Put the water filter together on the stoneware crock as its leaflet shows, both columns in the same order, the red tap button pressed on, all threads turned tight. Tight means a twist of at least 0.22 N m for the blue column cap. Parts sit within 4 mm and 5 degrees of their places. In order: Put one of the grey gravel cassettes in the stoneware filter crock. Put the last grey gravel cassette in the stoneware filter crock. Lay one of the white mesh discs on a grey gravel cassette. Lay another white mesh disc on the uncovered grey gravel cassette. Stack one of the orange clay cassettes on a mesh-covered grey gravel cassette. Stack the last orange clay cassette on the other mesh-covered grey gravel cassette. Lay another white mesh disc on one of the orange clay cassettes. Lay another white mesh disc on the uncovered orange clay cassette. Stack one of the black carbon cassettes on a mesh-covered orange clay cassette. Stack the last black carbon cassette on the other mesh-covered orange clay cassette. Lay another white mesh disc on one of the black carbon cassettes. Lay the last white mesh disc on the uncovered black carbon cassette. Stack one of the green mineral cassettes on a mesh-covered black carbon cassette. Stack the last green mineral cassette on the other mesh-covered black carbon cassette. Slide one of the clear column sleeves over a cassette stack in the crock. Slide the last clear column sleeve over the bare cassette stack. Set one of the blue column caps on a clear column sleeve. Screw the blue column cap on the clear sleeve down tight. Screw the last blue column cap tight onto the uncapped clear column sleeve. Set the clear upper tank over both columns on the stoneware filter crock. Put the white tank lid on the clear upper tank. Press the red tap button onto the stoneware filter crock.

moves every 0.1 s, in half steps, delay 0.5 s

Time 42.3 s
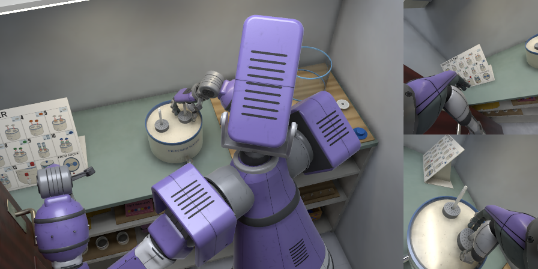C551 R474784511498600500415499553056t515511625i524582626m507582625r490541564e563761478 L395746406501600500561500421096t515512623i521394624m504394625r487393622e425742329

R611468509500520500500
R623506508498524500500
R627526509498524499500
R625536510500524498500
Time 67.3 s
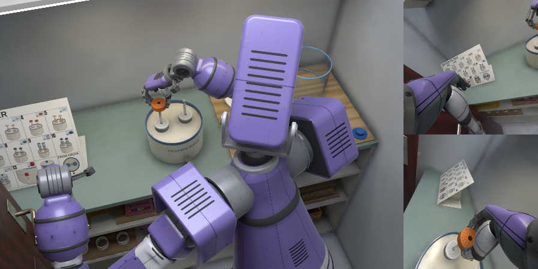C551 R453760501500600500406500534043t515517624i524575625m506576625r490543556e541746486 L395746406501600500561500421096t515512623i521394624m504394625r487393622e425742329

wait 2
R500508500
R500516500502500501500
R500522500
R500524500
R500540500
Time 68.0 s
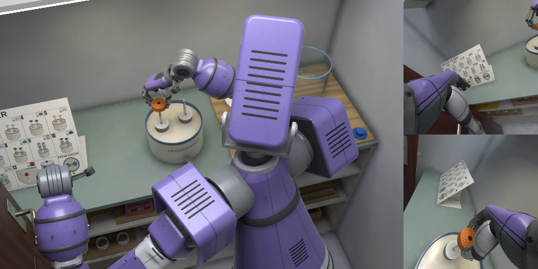C551 R453760501500600500406500534043t515517624i524575625m506576625r490543556e541746486 L395746406501600500561500421096t515512623i521394624m504394625r487393622e425742329

R500558500
R500566500
R500566500
R500550500
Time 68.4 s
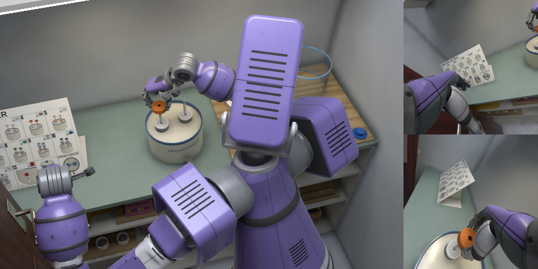C551 R452764501499600501406499534043t515517624i524575625m506576625r490543556e542749485 L395746406501600500561500421096t515512623i521394624m504394625r487393622e425742329

R500532500t500513498i500494499m500493498
R500514500t500504500i500498500m500498500
R500506500t500499500i500501500m500501500
R500502500t500499500
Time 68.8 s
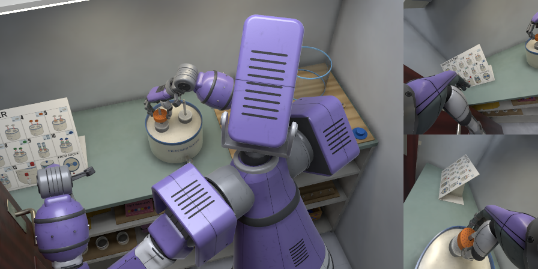C551 R452778501499600501406499534043t515517624i524575625m506576625r490543556e545754481 L395746406501600500561500421096t515512623i521394624m504394625r487393622e425742329

Rt500499500i500502500m500502500
Rt500498500i500502500m500502500
Rt500496500i500505500m500505500r500499502
Rm500504500r500499505
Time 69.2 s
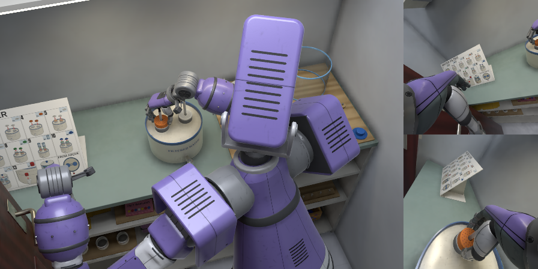C551 R452782501499600501406499534045t515516625i524575625m506577625r490543556e546756480 L395746406501600500561500421096t515512623i521394624m504394625r487393622e425742329

Rm500502500r500498506
R500498500i500502500m500501500r500498506
R500484500r500499505
R500462500r500500504
R505428503500502500500
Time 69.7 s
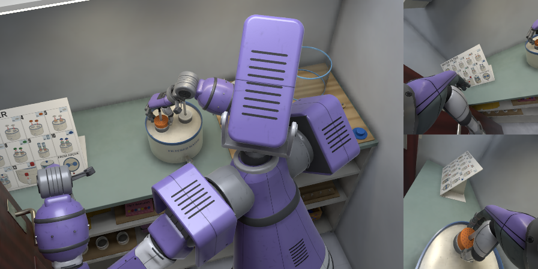C551 R452782501499600501406499534052t515513625i524580625m506581625r490542557e546756480 L395746406501600500561500421096t515512623i521394624m504394625r487393622e425742329

R519406510500506498500
R549410526500514498500
R579436541500524500500
R600476551498530500500
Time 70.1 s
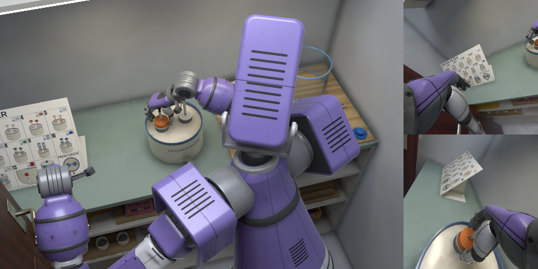C551 R452780501499600501406499534056t515511625i524582625m506582625r490540564e545755481 L395746406501600500561500421096t515512623i521394624m504394625r487393622e425742329

R609514555498534499500
R614534556500536498500
R614540556500534500500
R611540554500534500500
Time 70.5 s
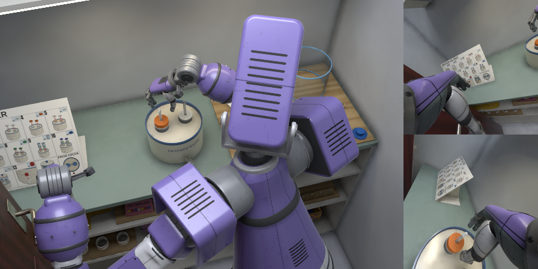C551 R460762505499600501409499541056t515511625i524582625m506582625r490540566e550749486 L395746406501600500561500421096t515512623i521394624m504394625r487393622e425742329

R612540550500534498500
R617542543500536498500
R619542534500538498500
R618542524500536498500
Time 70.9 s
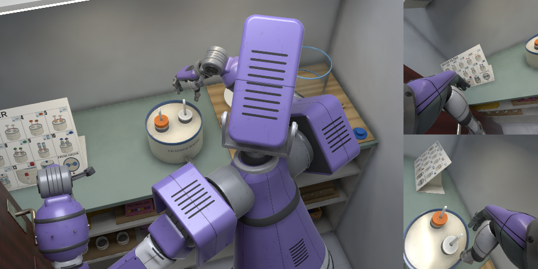C551 R484765517499600501423499563056t515511625i524582625m506582625r490540566e571752485 L395746406501600501561500421096t515512623i521394624m504394625r487393622e425742329

R623544517500538500500
R622542504500538500500
R622544494500538498500
R621544482500538498500
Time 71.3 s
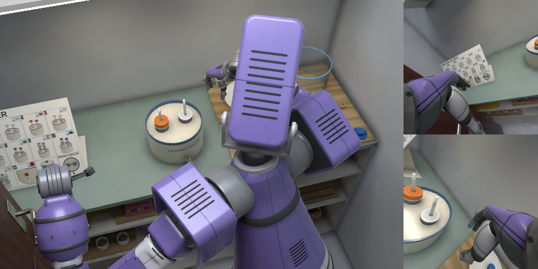C551 R509773527499600500442499581056t515511625i524582625m506582625r490540566e591751479 L395746406501600501561500421096t515512623i521394624m504394625r487393622e425742329

R619544474500536498500e566492423
R621544464500536498500e554508407
R617542454500536498500
R613542449498536499500
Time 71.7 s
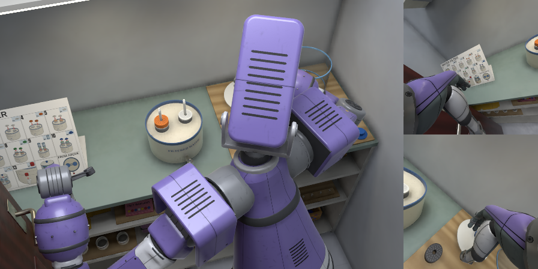C551 R535782530499600500467499594056t515511625i524582625m506582625r490540566e611747467 L395746406501600501561500421096t515512623i521394624m504394625r487393622e425742329

R615544447498536499500
R614542445500534498500
R612542443500534498500
R605540447498532499500e503500409
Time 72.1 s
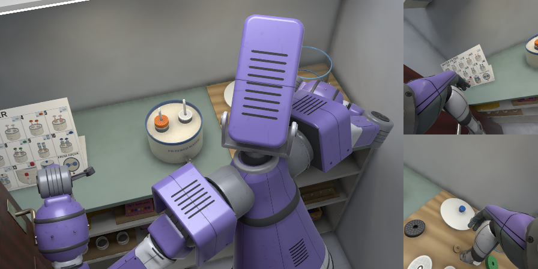C551 R561791523499600501493499600056t515511625i524582625m506582625r490540566e623747448 L395746406501600501561500421096t515512623i521394624m504394625r487393622e425742329

R596536453498530499500e501494426
R568526468500522498500
R541516480500514498500
R520508489
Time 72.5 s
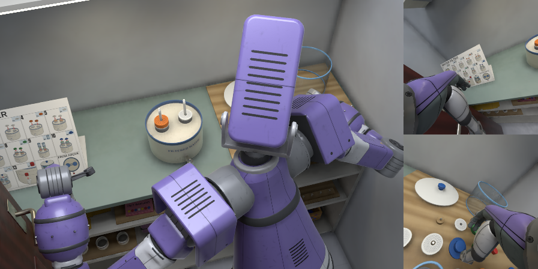C551 R586800512500600500519500598056t515511625i524582625m506582625r490540566e627751424 L395746406501600501561500421096t515512623i521394624m504394625r487393622e425742329

hold
hold
hold
hold
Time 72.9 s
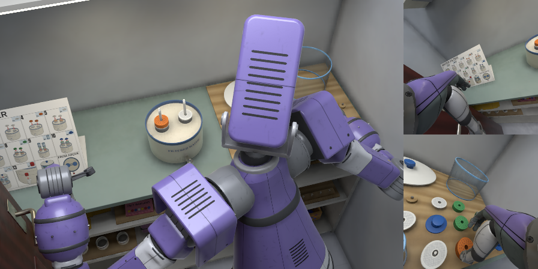C551 R603806503500600500538500593056t515511625i524582625m506582625r490540566e627750412 L395746406501600501561500421096t515512623i521394624m504394625r487393622e425742329

hold
R498500500
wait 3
R500512500
R500524500500500502500
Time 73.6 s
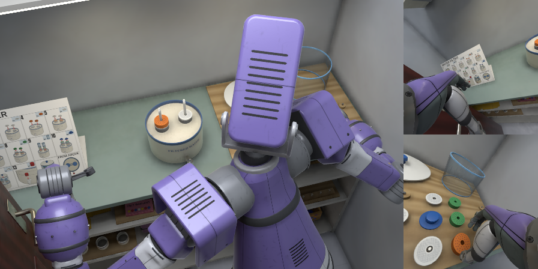C551 R605807502500600500539500592056t515511625i524582625m506582625r490540566e626750411 L395746406501600500561500421096t515512623i521394624m504394625r487393622e425742329

R500532500
R500536500
R500532500
R500524500t500503500i500497500m500497500
R500514500t500508500i500492500m500492500
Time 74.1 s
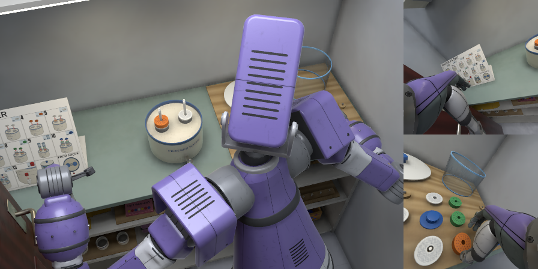C551 R605810502500600499539501592056t515511625i524582625m506582625r490540566e626751411 L395746406501600500561500421096t515512623i521394624m504394625r487393622e425742329

R500508498t500512500i500488500m500488500
Rt500501500i500499500m500499500
Rt501505499i499500500m500499499r500500499
Rt501512498i499498499m500497498r500500497
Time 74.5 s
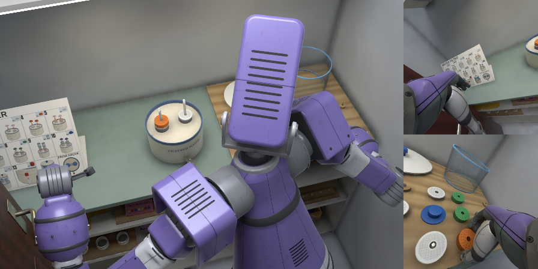C551 R605816503500600500539500592055t515511625i524582625m506582625r490540566e624754411 L395746406501600500561500421096t515512623i521394624m504394625r487393622e425742329

Rt502517497i499493499m500493498
R500496502t501515497m500492498r500500497
R500482500t501516497i499490499m500490498r500500497
R498464500
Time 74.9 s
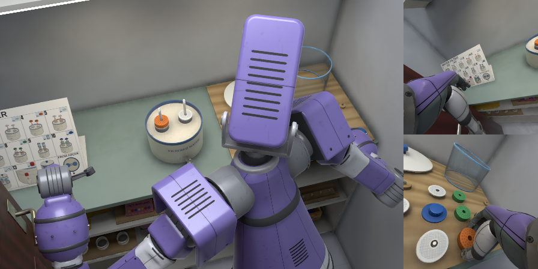C551 R605817502500600500539500592046t514515625i524576625m506577626r490540566e623754411 L395746406501600500561500421096t515512623i521394624m504394625r487393622e425742329

R484438504500496500500r500500497e521474510
R463416511500488500500r500501497e524470525
R432418518500478500500e521476544
R405434526500472500500e512488569
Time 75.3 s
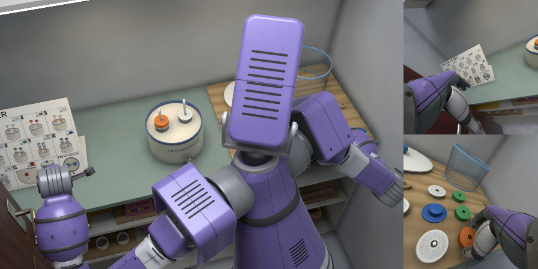C551 R605815502500600500539500592043t515519624i524576625m506577625r490540562e624753411 L395746406501600500561500421096t515512623i521394624m504394625r487393622e425742329

R388444532500468500500t500517497r500501498e506492589
R386452531500466500500
R386450529500464500500
R385450527498464500500
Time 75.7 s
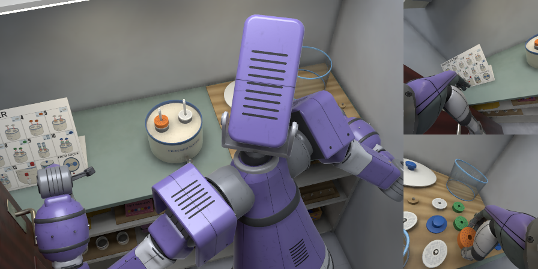C551 R597800504500600500531500595043t515518624i523576625m506576625r490541558e628748416 L395746406501600500561500421096t515512623i521394624m504394625r487393622e425742329

R382450523498464500500
R386454520500466502500
R396458514500470502500e470448601
R410462509500472502500e471440589
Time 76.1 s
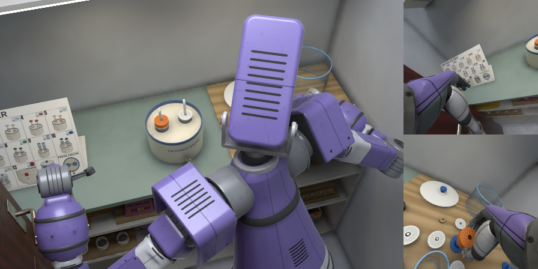C551 R572789511500600500506500600043t514518624i523576625m506576625r490542556e628746436 L395746406501600500561500421096t515512623i521394624m504394625r487393622e425742329

R417464507499474502500e461474569
R411464504499474502500e436534552
R402460502499472502500e420558545
R394458496500470502500e407550548
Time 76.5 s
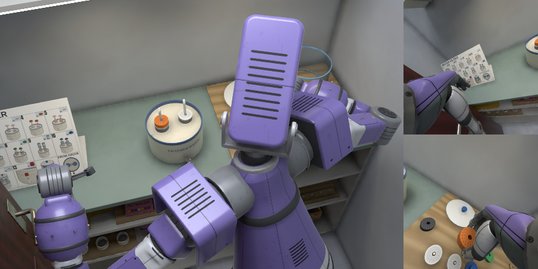C551 R548778515501600500481500598043t514518624i524576625m506576625r490542556e622737461 L395746406501600500561500421096t515512623i521394624m504394625r487393622e425742329

R386452494500466502500
R383450490500464502500
R382450486500466502500
R379454485500464502500
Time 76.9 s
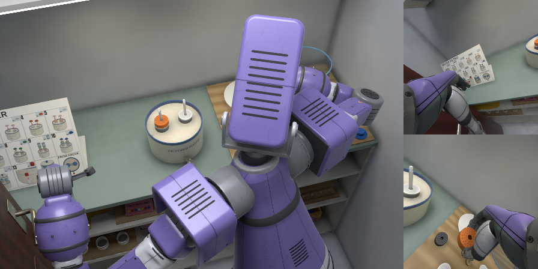C551 R529771516501600500462501592043t514518624i524576625m506576625r490542556e609740474 L395746406500600500561500421096t515512623i521394624m504394625r487393622e425742329

R379460485500462502500
R386480488500462502500
R399504491500466502500
R427522494500474502500
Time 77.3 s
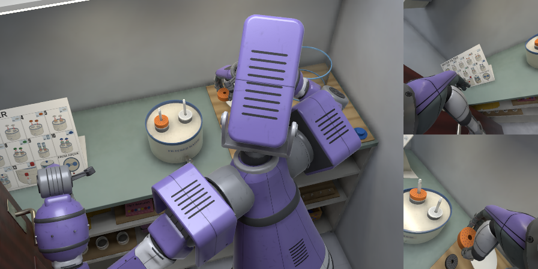C551 R504760514500600500440501580043t514518624i524576625m506576625r490542556e585746485 L395746406501600500561500421096t515512623i521394624m504394625r487393622e425742329

R461528499500484502500
R486520501500490502500
R498508500
hold
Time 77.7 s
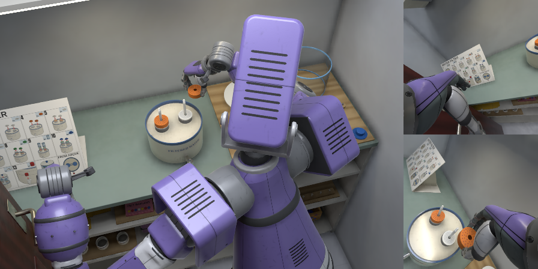C551 R479756511501600500420501560043t514518624i524576625m506576625r490542556e563745489 L395746406501600500561500421096t515512623i521394624m504394625r487393622e425742329

hold
R500508502499502502500
R503516503495502503500
R502522501
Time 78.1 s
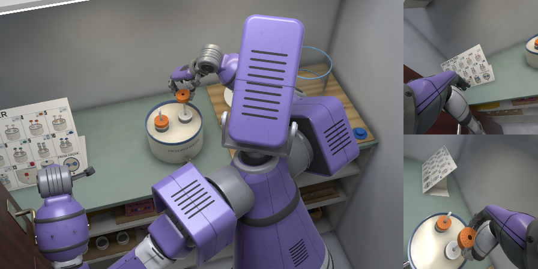C551 R474760511500600500415500553043t514518624i524576625m506576625r490542556e560746489 L395746406501600500561500421096t515512623i521394624m504394625r487393622e425742329

R502524500
R500540500
R500558500
R500566500
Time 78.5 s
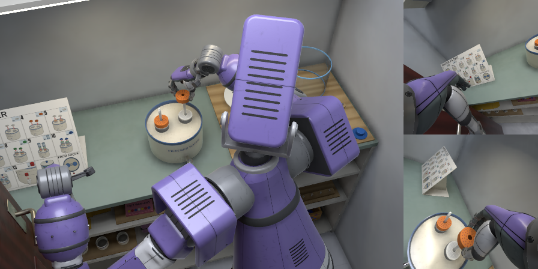C551 R474761511499600498415500553043t514518624i524576625m506576625r490542556e561747488 L395746406501600500561500421096t515512623i521394624m504394625r487393622e425742329

R500566500
R500552500
R500532500t501513498i500493499m500493499r500501499
R500516500t500504500i500498500m500498500r500501500
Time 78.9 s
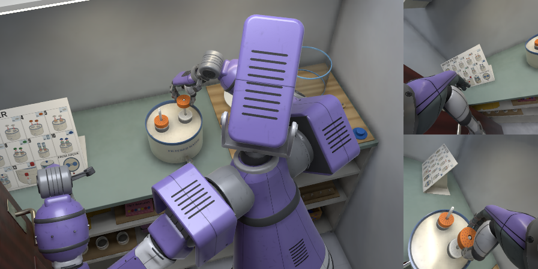C551 R474770511499600497416500554043t514518624i524576625m506576625r490542556e563751486 L395746406501600500561500421096t515512623i521394624m504394625r487393622e425742329

Rt500499500i500501500m500501500r500499500
R500502500t500499500i499502500m500501500r500499501
Rt500499500i500502500m500502500
Rt500498500i500502500m500502500
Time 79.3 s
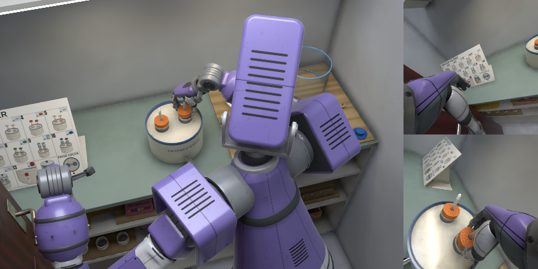C551 R474781511499600498415500553043t514518624i524576625m506576625r490542556e565755483 L395746406501600500561500421096t515512623i521394624m504394625r487393622e425742329

Rt500495500i500504500m500505500r500500501
Rt501496500i500504500m500504500r500499505
Rm500502500r500498506
R500496500m500501500r500498506
R500482500r500499505
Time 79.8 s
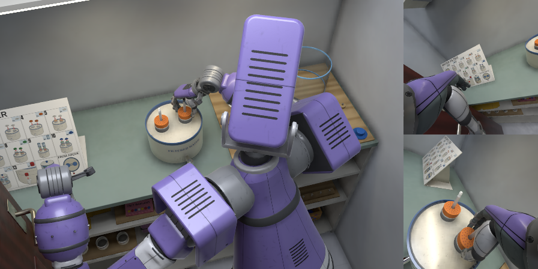C551 R474782511499600498415500553048t514515624i524578626m506578626r490542557e565755483 L395746406501600500561500421096t515512623i521394624m504394625r487393622e425742329

R502466501500498500500r500500503
R521448511
R543440527500498500500
R567470542500496500500
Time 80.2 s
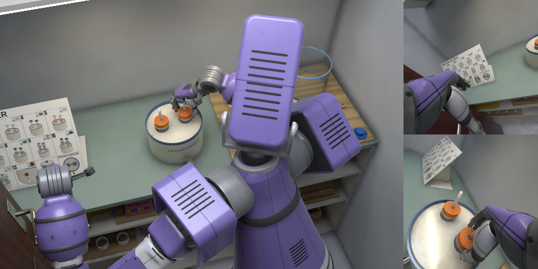C551 R474782511499600498415500553055t515512624i524582626m506582625r490540563e565755483 L395746406501600500561500421096t515512623i521394624m504394625r487393622e425742329

R583508548500494500500
R590528553500492500500
R592532552502492500500
R597534545502494500500
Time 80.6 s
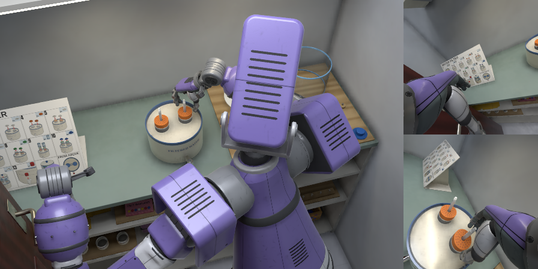C551 R479772514499600498415500552056t515511624i524582626m506582625r490540565e568751486 L395746406501600500561500421096t515512623i521394624m504394625r487393622e425742329

R600536534500494500500
R601536520500494500500
R601538503502492500500
R602538487502492501500
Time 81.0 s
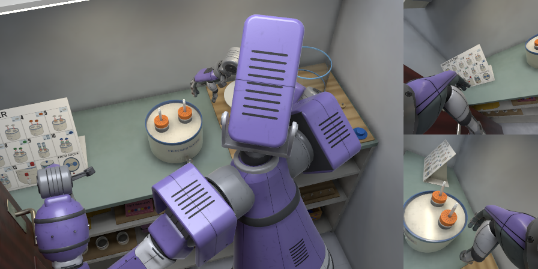C551 R497776525499600498412500548056t515511624i524582626m506582625r490540566e584748484 L395746406501600501561500421096t515512623i521394624m504394625r487393622e425742329

R598536473500494500500e590436463
R592532462500494500500e581406471
R583530458500494500500e563362489
R575532454498494500500e526328514
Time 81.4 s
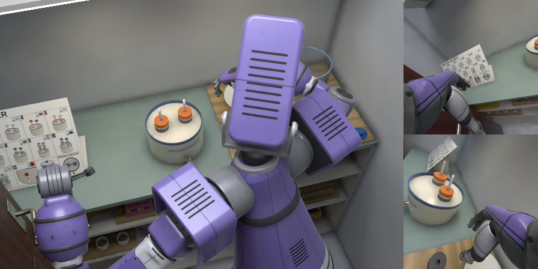C551 R519784529499600499410499543056t515511624i524582626m506582625r490540566e602742478 L395746406501600501561500421096t515512623i521394624m504394625r487393622e425742329

R575536452498494500500e497342523
R578538463502496500500
R581554469
R570556475500498500500
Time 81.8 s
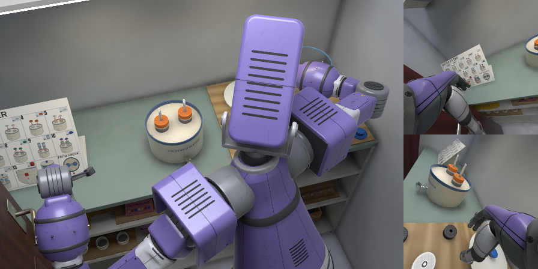C551 R539791522498600501408498539056t515511624i524582626m506582625r490540566e620722472 L395746406501600501561500421096t515512623i521394624m504394625r487393622e425742329

R546546485
R525534492
hold
R503504497
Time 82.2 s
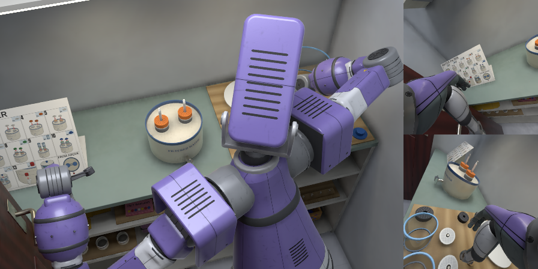C551 R556800514498600501407498536056t515511624i524582626m506582625r490540566e621701473 L395746406501600500561500421096t515512623i521394624m504394625r487393622e425742328

hold
hold
hold
R500510500
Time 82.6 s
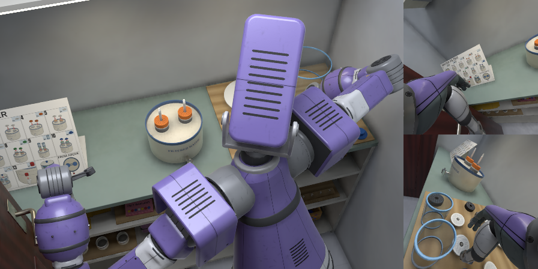C551 R562807512498600501406498535056t515511624i524582626m506582625r490540566e622705471 L395746406501600500561500421096t515512623i521394624m504394625r487393622e425742328

R500522500
R498534500
R500536500
R500532498
R500522500t500503500i500497500m500497500
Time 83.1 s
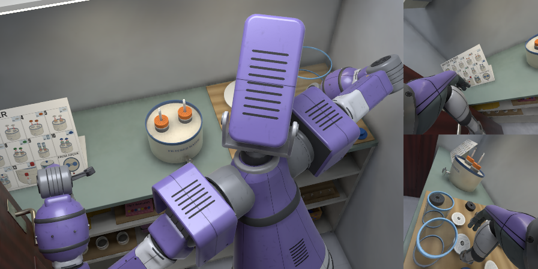C551 R562808511498600501406498535056t515511624i524582626m506582625r490540566e622705471 L395746406501600500561500421096t515512623i521394624m504394625r487393622e425742328

R500514500t500505500i500495500m500495500
R500508500t500505500i500495500m500495500
Rt500504500i500495500m500495500
Rt500504500i500496500m500495500
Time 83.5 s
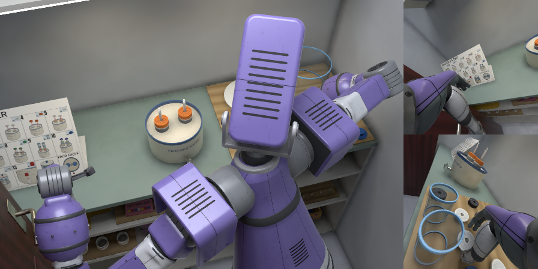C551 R562815511498600501406498535056t515511624i524582626m506582625r490540566e622711472 L395746406501600500561500421096t515512623i521394624m504394625r487393622e425742328

Rt500501500i500499500m500499500
Rt500506499i500498499m500498499r500500499
Rt500508499i500498499r500500497
Rt500509499i500496499m500496499
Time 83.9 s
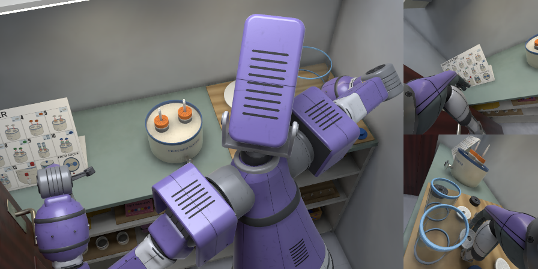C551 R562817511498600501406498535047t515516625i524577626m506577626r490540566e621713472 L395746406501600500561500421096t515512623i521394624m504394625r487393622e425742328

Rt501507499r500500497
Ri499495500r500500497
hold
R500498500r500500497
R500484500
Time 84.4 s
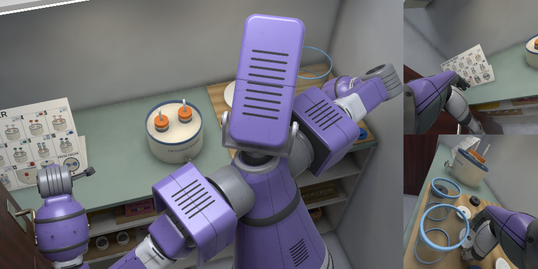C551 R562817511498600501406498535044t515517624i524576625m506577625r490540564e621713472 L395746406501600500561500421096t515512623i521394624m504394625r487393622e425742328

R500464500
R496432499i500496499r500501499e513450487 Le498500500
R489406496
R469386489
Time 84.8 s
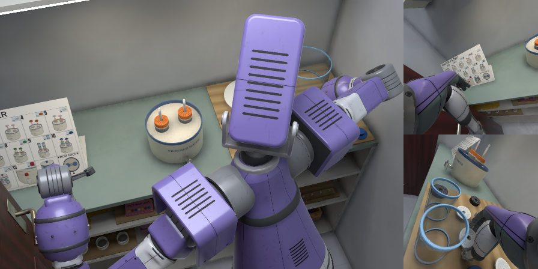C551 R562817511498600501406498535044t515517624i524575626m506576625r490540560e621713472 L395746406501600500561500421096t515512623i521394624m504394625r487393622e425742328

R450388481t500508499r500502499
R432416475498502499500e483436506
R420438474e475462518
R406450468498500500500e488506517
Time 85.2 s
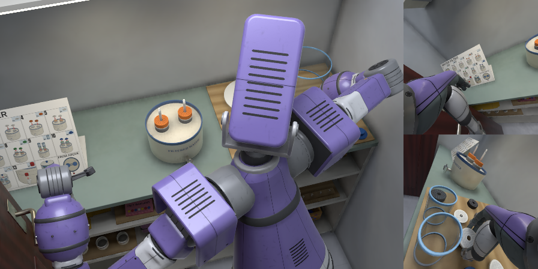C551 R562807511498600501406498534044t515517624i524575625m506576625r490541558e623704470 L395746406501600500561500421096t515512623i521394624m504394625r487393622e425742328

R393454465
R386460467500502502500
R383460472500504502500
R386460479e439688531
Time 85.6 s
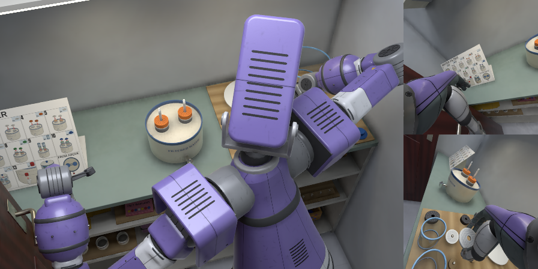C551 R550786507499600501406499535044t515517624i524575625m506576625r490543557e621690470 L395746406501600500561500421096t515512623i521394624m504394625r487393622e425742329

R383458484500502500500e397664541
R376456488
R378458496500502500500
R379462501
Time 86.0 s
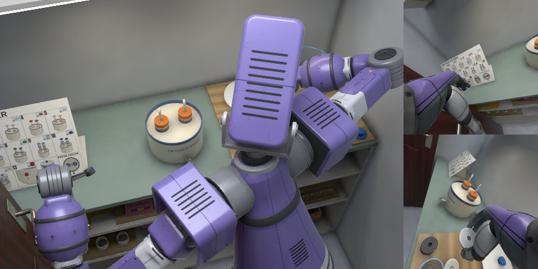C551 R527776500499600501407499536044t515517624i524575625m506576625r490543557e619714475 L395746406501600500561500421096t515512623i521394624m504394625r487393622e425742328

R379460508
R381462511
R378466514502502501500
R384484513
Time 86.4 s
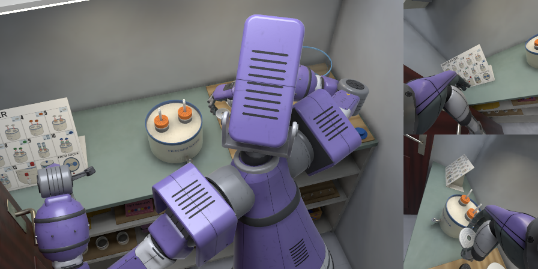C551 R501767497498600500407498537044t515517624i524575625m506576625r490543557e593742484 L395746406500600500561500421096t515512623i521394624m504394625r487393622e425742329

R392506511
R417522507
R449530504
R478526501500502502500t502508499
